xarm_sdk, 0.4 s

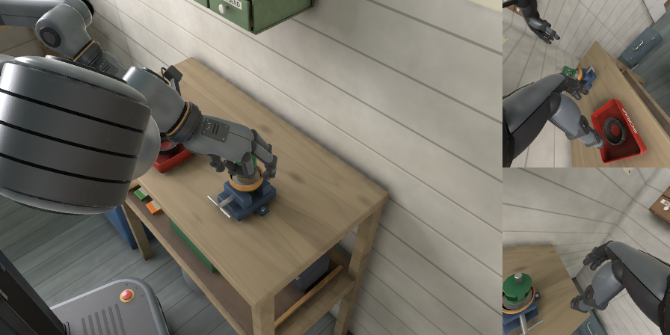R 471 -213 235, 20 5 -98, 78 -61 13, 70, tips 17 3 123, 28 90 125, 6 90 125, -13 40 67. L 343 120 169, 30 14 -94, -41 91 1, 86, tips 17 5 124, 28 -98 125, 6 -98 124, -13 -40 66. Base. Camera 283 -704 788, 26 63 -73, 91 -42 -4
right.set_servo_cartesian([470.8, -213.3, 234.5, 172.7, -9.3, 53.4])
right.set_gripper_position(622)
right.move_thumb(16.7, 3.2, 123.4)
right.move_index(27.5, 90.0, 124.9)
right.move_middle(5.6, 90.0, 125.0)
right.move_ring(-13.1, 40.1, 66.5)
left.set_servo_cartesian([343.4, 120.4, 168.7, 179.5, 19.3, -156.1])
left.set_gripper_position(765)
left.move_thumb(16.6, 4.9, 123.9)
left.move_index(28.2, -97.8, 124.7)
left.move_middle(5.6, -98.2, 124.2)
left.move_ring(-13.1, -40.3, 66.4)
base.move(0.0, 0.0, 0.0)

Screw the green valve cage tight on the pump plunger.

right.set_servo_cartesian([471.3, -214.9, 235.6, 172.7, -9.3, 53.3])
right.set_gripper_position(625)
right.move_thumb(16.1, 3.0, 123.5)
right.move_index(27.8, 89.8, 124.9)
right.move_middle(5.6, 90.8, 124.9)
right.move_ring(-13.3, 39.9, 65.9)
left.set_servo_cartesian([342.9, 120.0, 168.7, 179.4, 19.3, -156.1])
left.set_gripper_position(769)
left.move_thumb(16.7, 4.8, 123.9)
left.move_index(28.5, -98.2, 124.6)
left.move_middle(5.6, -98.7, 124.2)
left.move_ring(-13.2, -40.3, 66.5)
